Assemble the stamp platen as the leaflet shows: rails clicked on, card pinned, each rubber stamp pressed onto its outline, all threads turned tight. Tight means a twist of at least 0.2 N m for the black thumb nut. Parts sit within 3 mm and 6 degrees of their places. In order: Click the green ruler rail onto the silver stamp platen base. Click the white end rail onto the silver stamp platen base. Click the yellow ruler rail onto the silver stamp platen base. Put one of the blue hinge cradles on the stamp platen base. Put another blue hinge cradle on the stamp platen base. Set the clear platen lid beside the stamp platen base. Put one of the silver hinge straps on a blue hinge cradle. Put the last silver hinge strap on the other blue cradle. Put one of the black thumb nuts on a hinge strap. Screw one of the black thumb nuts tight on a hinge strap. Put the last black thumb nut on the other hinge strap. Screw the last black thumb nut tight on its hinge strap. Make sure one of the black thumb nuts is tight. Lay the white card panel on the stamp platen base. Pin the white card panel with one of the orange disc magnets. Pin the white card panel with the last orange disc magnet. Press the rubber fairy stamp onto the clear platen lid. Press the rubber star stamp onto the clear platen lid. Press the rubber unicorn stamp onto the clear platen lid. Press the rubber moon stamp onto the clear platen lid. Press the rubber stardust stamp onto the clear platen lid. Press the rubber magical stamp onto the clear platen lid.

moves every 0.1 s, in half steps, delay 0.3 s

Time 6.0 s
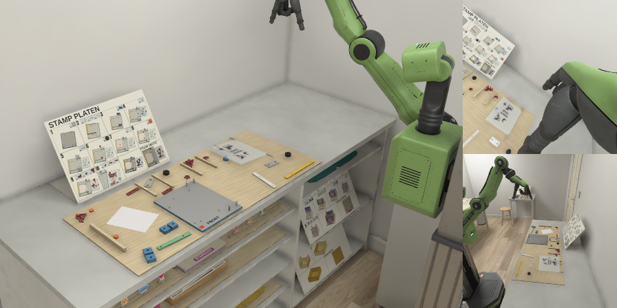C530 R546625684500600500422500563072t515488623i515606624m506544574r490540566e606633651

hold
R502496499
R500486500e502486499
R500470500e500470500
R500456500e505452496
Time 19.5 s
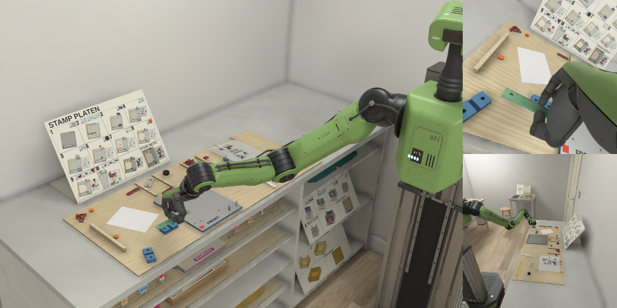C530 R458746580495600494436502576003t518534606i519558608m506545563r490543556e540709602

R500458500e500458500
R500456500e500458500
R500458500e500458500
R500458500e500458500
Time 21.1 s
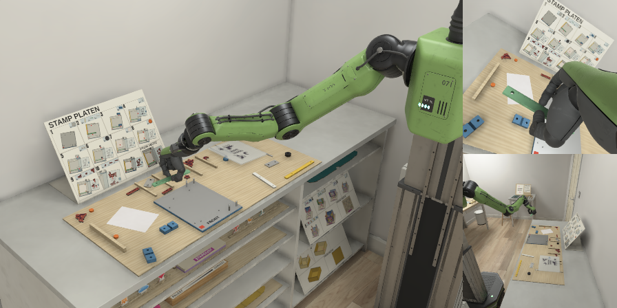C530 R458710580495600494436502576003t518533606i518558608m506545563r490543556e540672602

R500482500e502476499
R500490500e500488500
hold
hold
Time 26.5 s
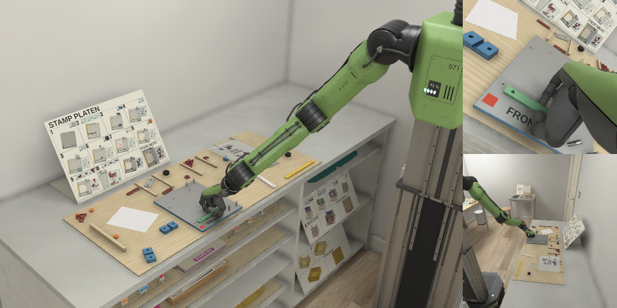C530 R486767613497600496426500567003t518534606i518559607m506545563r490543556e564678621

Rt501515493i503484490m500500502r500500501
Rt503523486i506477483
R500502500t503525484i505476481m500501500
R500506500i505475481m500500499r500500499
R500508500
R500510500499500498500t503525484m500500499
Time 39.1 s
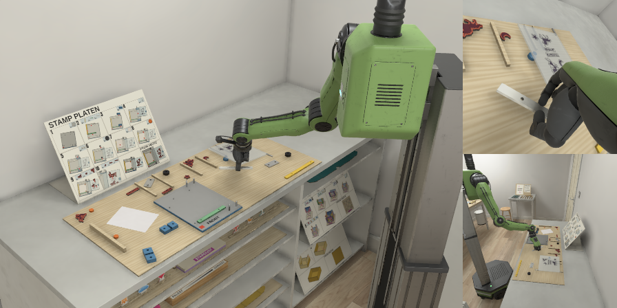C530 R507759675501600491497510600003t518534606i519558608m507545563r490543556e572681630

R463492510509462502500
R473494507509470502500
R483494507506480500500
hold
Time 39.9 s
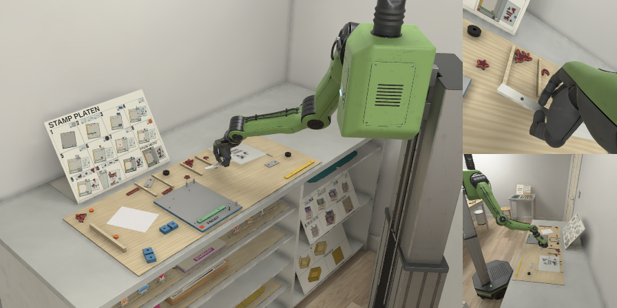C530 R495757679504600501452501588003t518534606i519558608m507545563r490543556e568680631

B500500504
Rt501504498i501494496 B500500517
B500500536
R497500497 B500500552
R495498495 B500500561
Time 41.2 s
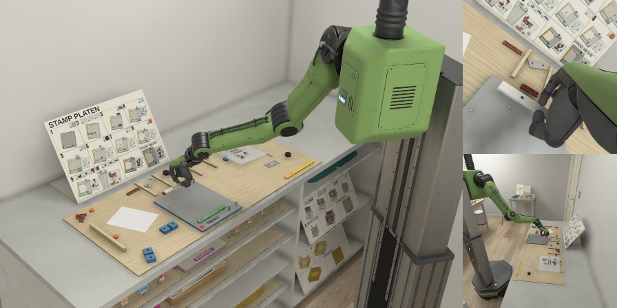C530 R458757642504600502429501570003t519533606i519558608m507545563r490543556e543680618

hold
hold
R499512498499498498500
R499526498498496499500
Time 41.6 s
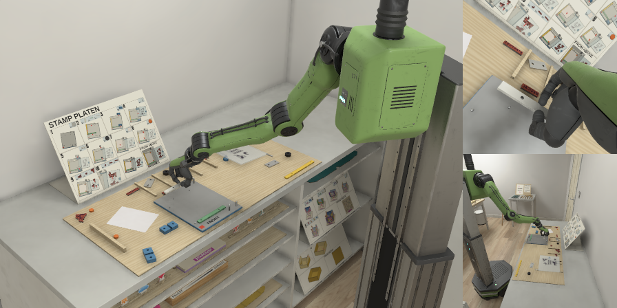C530 R459757643504600502429501570003t519533606i519558608m507545563r490543556e543680618

R499532498498496499500
R498530499498496499500
R499524498
R499516498499498498500
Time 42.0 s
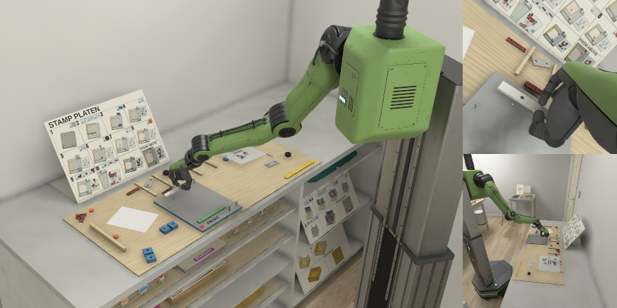C530 R459762643505600501427503569003t519533606i519558608m507545563r490543556e541680616

hold
hold
hold
hold
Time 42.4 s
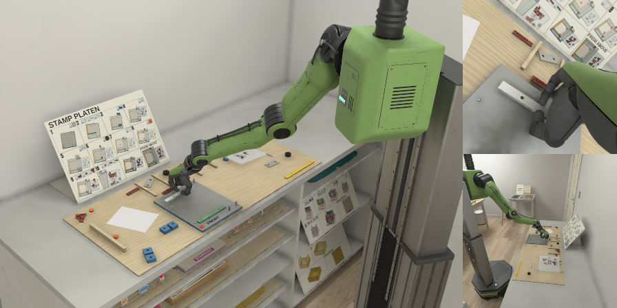C530 R459766642506600500426504568003t519533606i519558608m507545563r490543556e537680613

R500502500
R500504500499500498500
R498506501
R500506500
R500506500499500498500
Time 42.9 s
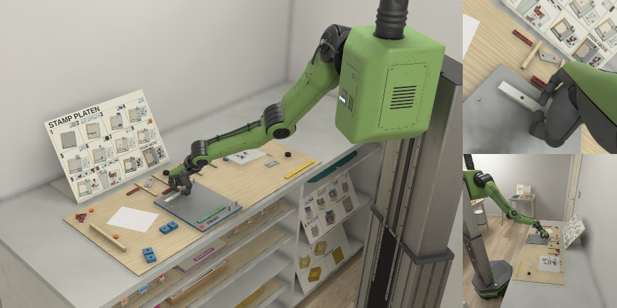C530 R459766642506600500427505568003t519533606i519558608m507545563r490543556e537680613

R500504500
hold
hold
Rt500507497i501492495m500500501r500500501
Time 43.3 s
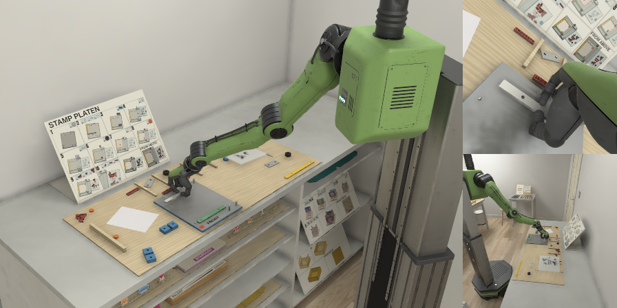C530 R458767642507600500427505568003t519533606i519558608m507545563r490543556e535679612

Rt501516492i503485490m500500502
R500502500t502524486i504478483
R502506501t503526483i506476481m500501500
R502506501t503527483m500500499
R502510501498500501500r500500499
R502512501m500500499
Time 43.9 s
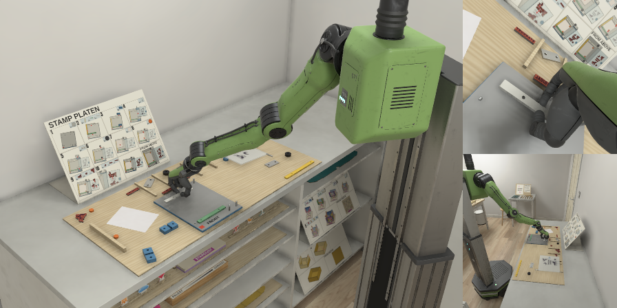C530 R458767642507600500426505568003t518534606i518558608m507545564r490543557e534679612

R502514501
R502516501
R502518501
hold
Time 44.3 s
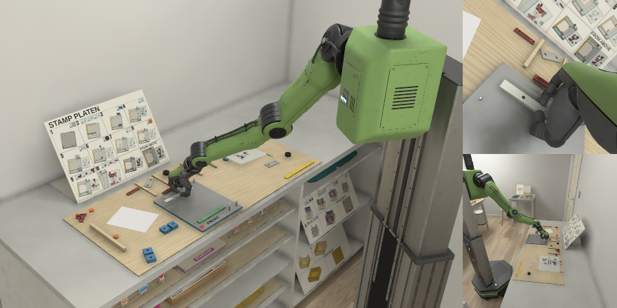C530 R458767642506600499427505568003t518534606i518558608m507545563r490543556e534679612

R502516501
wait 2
R502518501
R502520501498500499500
hold
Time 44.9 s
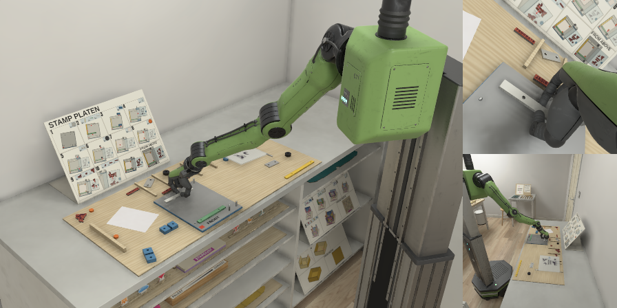C530 R458767642506600499426505568003t518533606i518558607m507545563r490543556e533678611

R502522501
Rt504527482i506476482
hold
hold
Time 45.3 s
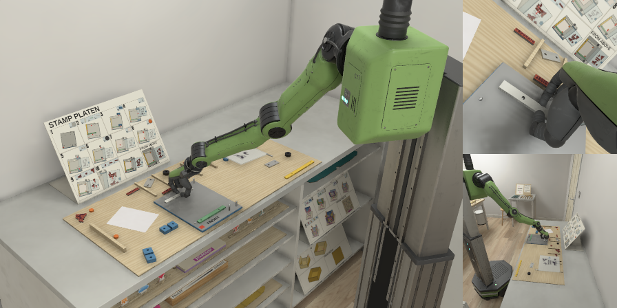C530 R458768642505600499427504568003t518533606i518558607m507545563r490543556e533678611

R502516501499500496500t502515492i503486492
R502512501t499500500i500499500
R502506501501500496500t500498500i500501500
R502502501t500497500i500503500
R502500501t500495501i499505500
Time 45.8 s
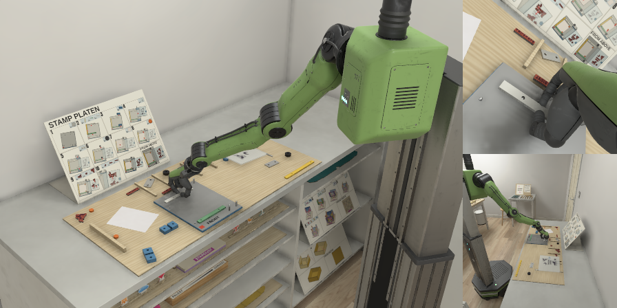C530 R458768642506600499427505568003t518533606i518558607m507545563r490543556e534679612

R502498499
R500494500t500499500
R500488500501500498500t500501499i500503500m500500501r500500501
R500474500503500497500i500502500m500499505r500499505
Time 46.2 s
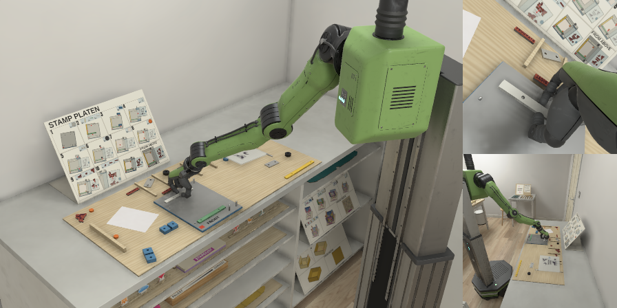C530 R458768642507600500427505568010t518528607i518562607m507545563r490543556e535679612

R498464499505498496500m500500506r500497506
R499474498i500500501m500500506r500498507
Rm500500506r500499505
Rm500499505
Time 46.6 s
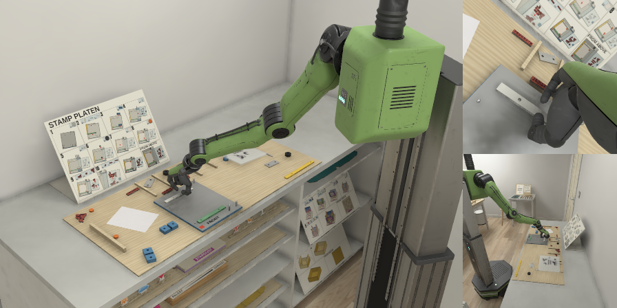C530 R458763642509600502426505568010t518529606i518565607m507544567r490541560e538680614

Rr500500502
hold
hold
R504476505502502499500
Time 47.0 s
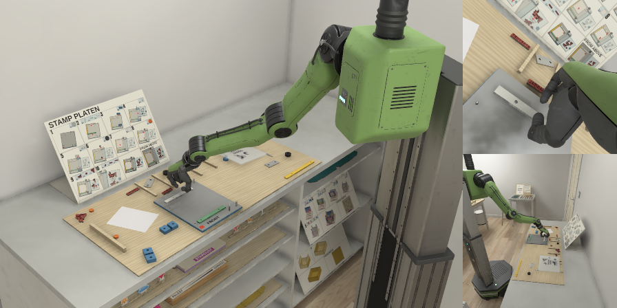C530 R458761642509600503426505567010t518529606i518565608m507544574r490540566e539680615

R512458513506504500500
R535470538509502502500
R563494561510502506500
R581506575510500507500
R588506579508496508500
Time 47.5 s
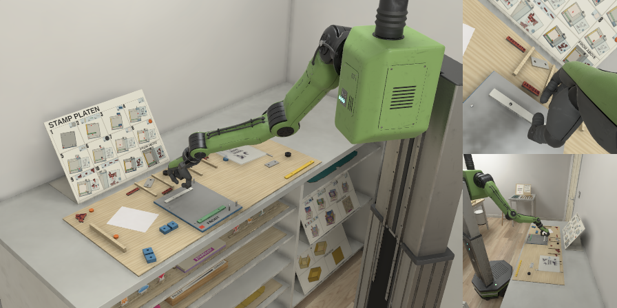C530 R460756645509599506427502569010t518529606i518565608m507544574r490540566e545679620

R594506576507492509500
R599504572504488507500
R602502567501486504500
R604500562497484503500
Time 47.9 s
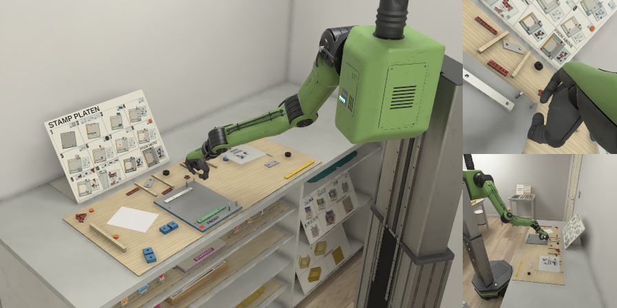C530 R478757661503599513427494568010t518529606i518565608m507544574r490540566e562674634

R610500551490482501500
R615502539484480496500
R614504529481480493500
R607506520481482493500
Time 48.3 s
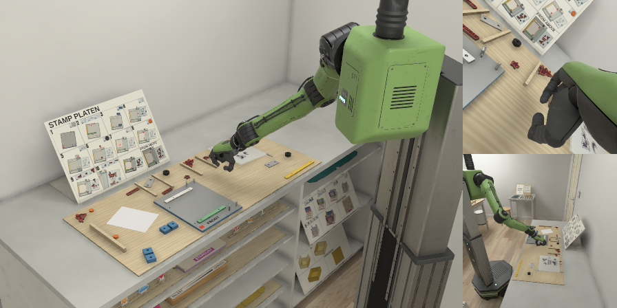C530 R500757675499599512420492559010t518529606i518565608m507544574r490540566e577661647

R589504513485486492500
R567500508488490493500
R537498504493494496500
hold
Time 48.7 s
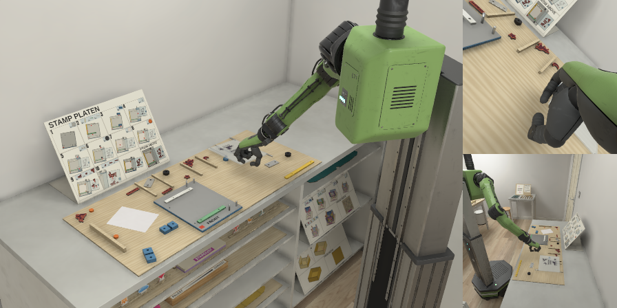C530 R524758681502600499412502547010t518529606i518565608m507544574r490540566e584650653

hold
hold
hold
hold
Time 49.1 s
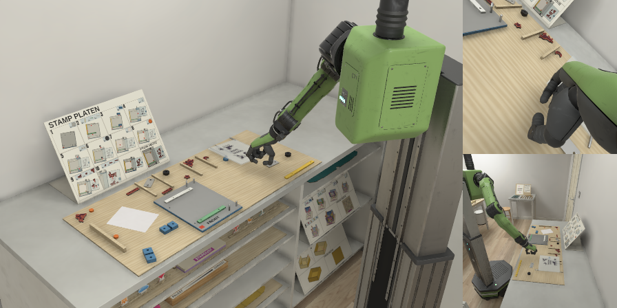C530 R530758681504600495410506544010t518529606i518565608m507544574r490540566e586648653

B500500490
B500500474
R502500501 B500500456
R505500503 B500500443
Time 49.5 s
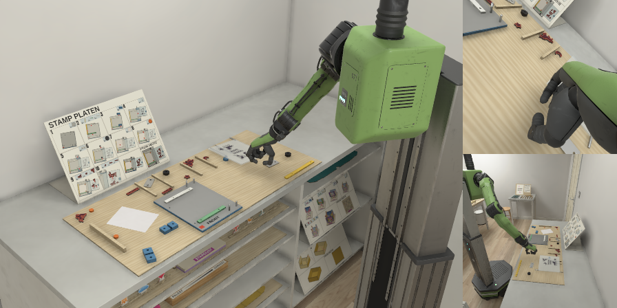C530 R531758682505600495411506545010t518529606i518565608m507544574r490540566e587648654

B500500437
B500500439
B500500447
B500500460
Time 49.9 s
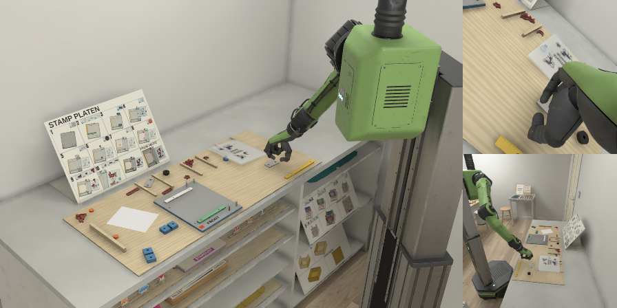C530 R555758691504600495419506558010t518529606i518565608m507544574r490540566e604648654

B500500478
R498500499
R496500499
hold
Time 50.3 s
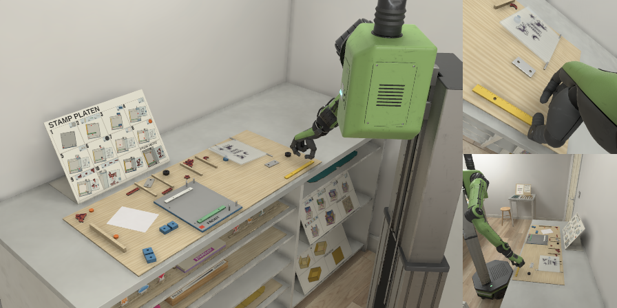C530 R574758695503600494427506568010t518529606i518565608m507544574r490540566e618648653

hold
hold
hold
R496516495502500501500
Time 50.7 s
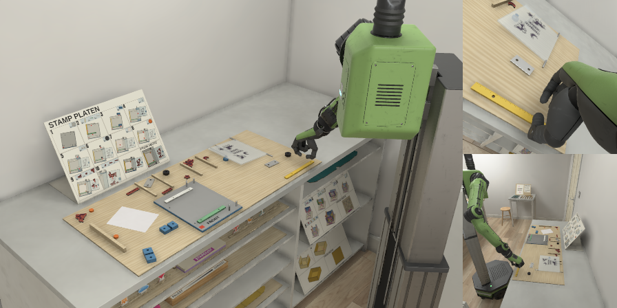C530 R573758695503600494427506568010t518529606i518565608m507544574r490540566e618648653

R492532492505502503500
R489538489505502505500
R491538490
R494534493505500503500
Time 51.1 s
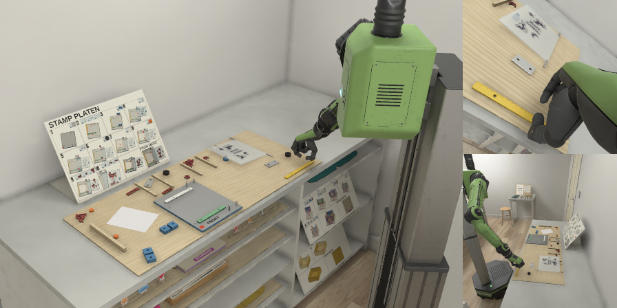C530 R572761694502600496427504568010t518529606i518565608m507544574r490540566e618653650

R497528497504500501500
R498520499
R500514500502500499500
hold
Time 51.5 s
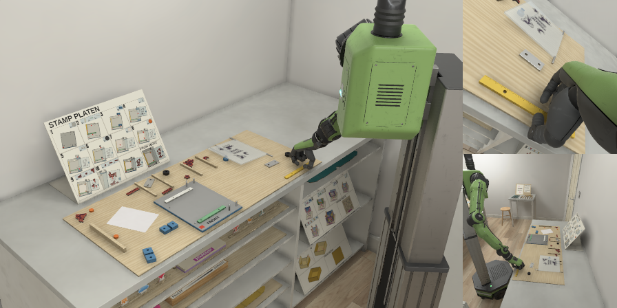C530 R571769693500600499427500568010t518529606i518565608m507544574r490540566e616661644

hold
hold
hold
Rt500504500i500496500
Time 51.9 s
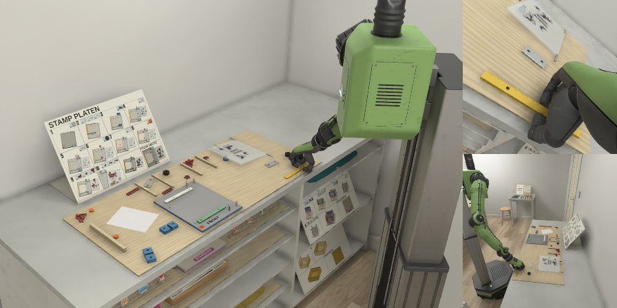C530 R570770693500600500427500568010t518529606i518564608m507544574r490540566e615663643

Rt499505500i500495500
Ri500495500
Rt500502500i501495500
Rt500498500i500497500
Rt500499499i500498499
Rt501502498i501497498m500500497r500500497
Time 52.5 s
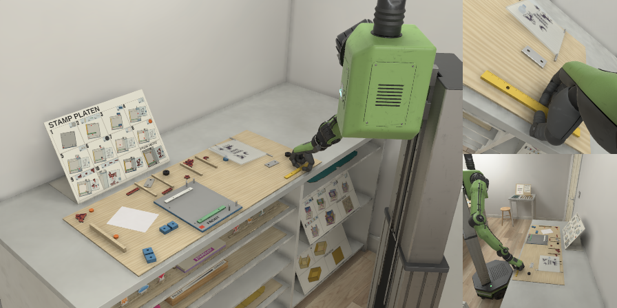C530 R570770693500600500427500568003t517533606i518559608m507544574r490540566e615663643

Rt501505498i501496498
Rt501505498i501495498m500500497r500500497
Rt500505498m500500497r500500497
Rm500500497
Rm500500497r500500497
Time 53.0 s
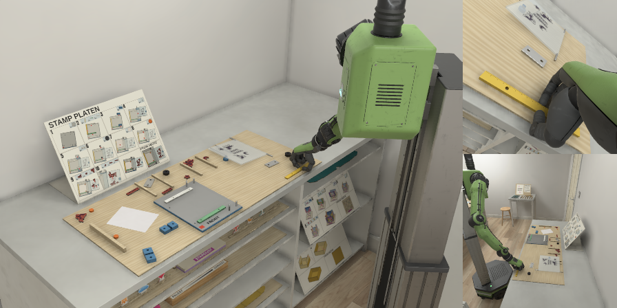C530 R571770693500600500427500568002t518533606i519559608m507544571r490540563e615663643

Rm500500497r500501497
R500496500
R501478502498500499500t500504498i501494497m500500497r500501498
R502454506495500497500
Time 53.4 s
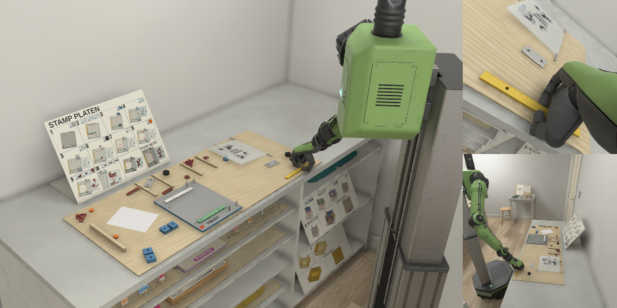C530 R571770693500600500427500568002t518534606i519559608m507544567r490541559e615663643

R496432509494504493500m500501498r500501498
R490426509494510493500
R476448517499526498500
R464472529507542504500
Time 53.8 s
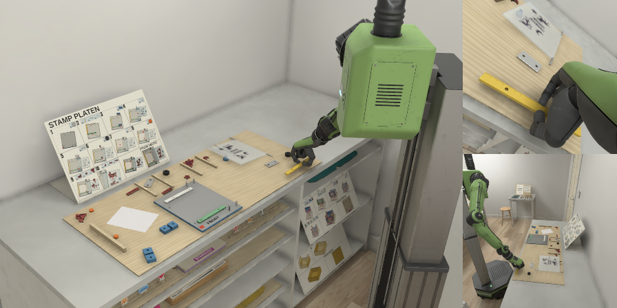C530 R571761694502600497428504569002t518534606i519559608m507544564r490542557e618653650

R462484535510548507500
R466490536511548509500
R469494531511548511500
R469494529511546511500
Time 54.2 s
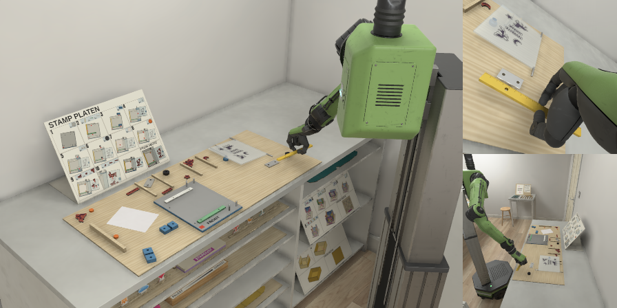C530 R563753701499600501453499588003t518534606i519559608m507545563r490542556e615647655

R468494526511546511500
R470494519510548512500
R470496512508548512500
R469496507507548510500
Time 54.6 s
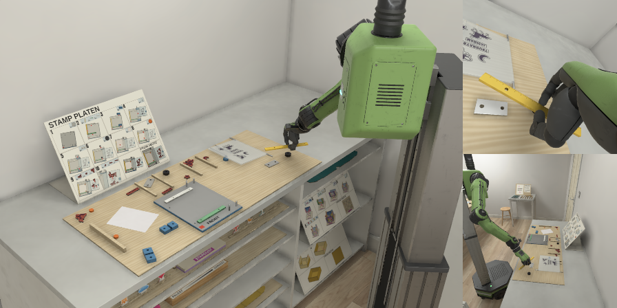C530 R556752707492599510487489599003t518534606i519559608m507545563r490542556e610654652

R468498496505550509500
R465500487503550510500
R462502475500550508500
R458502468498550507500
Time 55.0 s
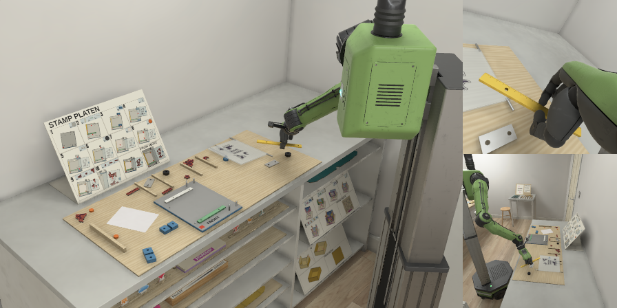C530 R550752708490598518525485596003t518534606i519559608m507545563r490542556e603664648

R453502459495548505500
R449500452495548504500
R447498442493550504500
R441496436490550503500
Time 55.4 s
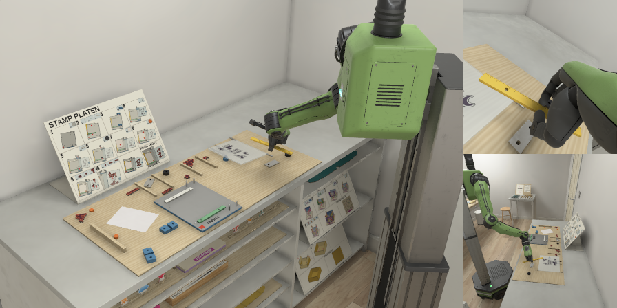C530 R541752702491598520555488582003t518534606i519559608m507545563r490542556e590673642

R435492429488548501500
R431486424487544499500
R433480423487538497500
R438478428488534495500
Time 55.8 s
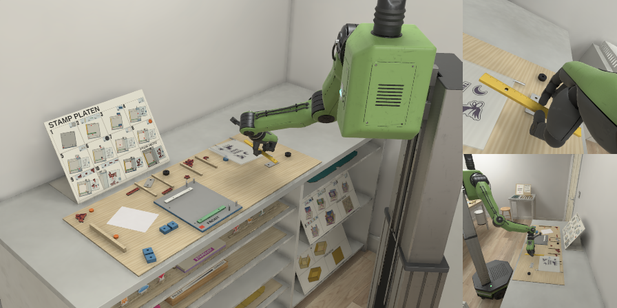C530 R529752688496599516582494557003t518534606i519559608m507545563r490542556e571678635

R450478441491526496500
R463482458493516498500
R481490478495508497500
hold
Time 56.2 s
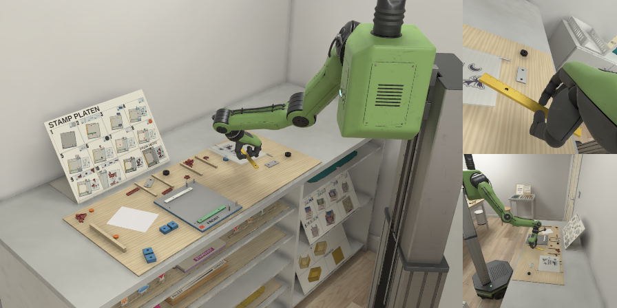C530 R516747672501600508594496535003t518534606i519559608m507545563r490542556e554677628

hold
hold
hold
B500500507
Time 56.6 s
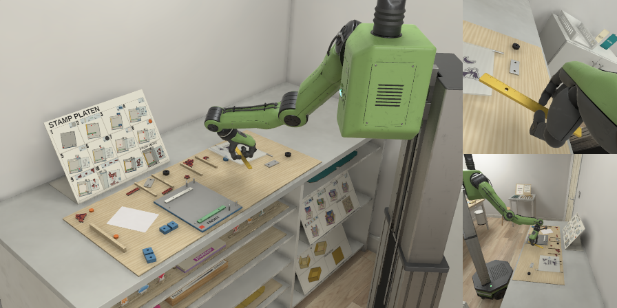C530 R513746669502600506595496531003t518534606i519559608m507545563r490542556e550676627

B500500521
R498498499 B500500537
R497498497 B500500549
B500500560
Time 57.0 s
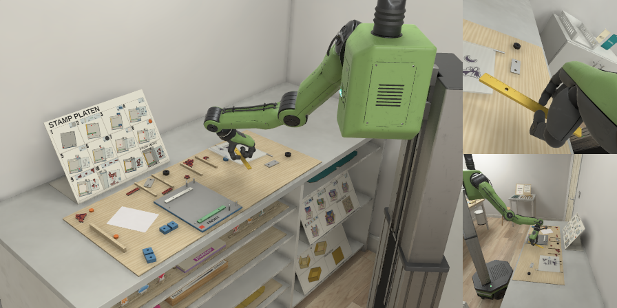C530 R508746666502600506593496535003t518534606i519559608m507545563r490542556e548676626

B500500567
R499500498 B500500572
B500500573
B500500571
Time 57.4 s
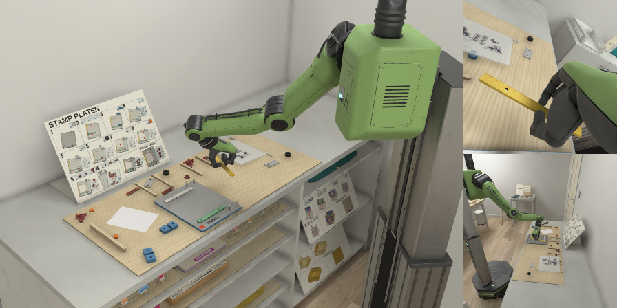C530 R490746650501600506587496550003t518534606i519559608m507545563r490542556e534676616

B500500565
B500500556
B500500545
R501500502 B500500532
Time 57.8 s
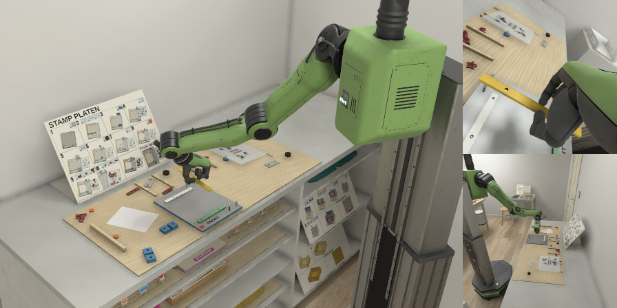C530 R469746624500600506574496567003t518534606i519559608m507545563r490542556e520676600

R501500502 B500500517
R501500502
R501500502
hold
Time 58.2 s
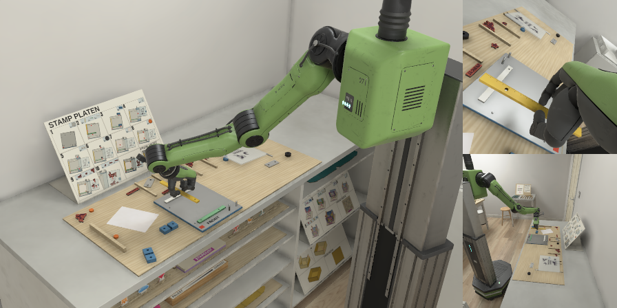C530 R461746611499600506567496574003t518534606i519559608m507545563r490542556e514676592

hold
hold
R500500500
R500510500e500510500
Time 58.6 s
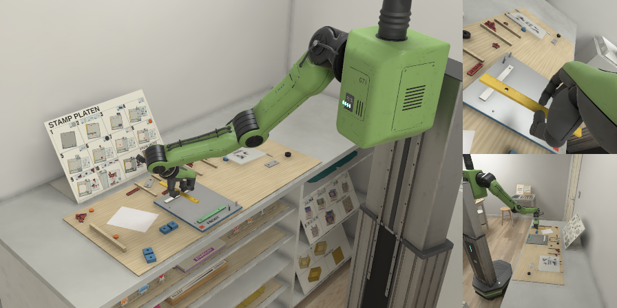C530 R462746611499600506567496574003t518534606i519559608m507545563r490542556e514676592

R500526500e500528500
R500540500e500540500
R499546498e499542498
R499540498e500542500
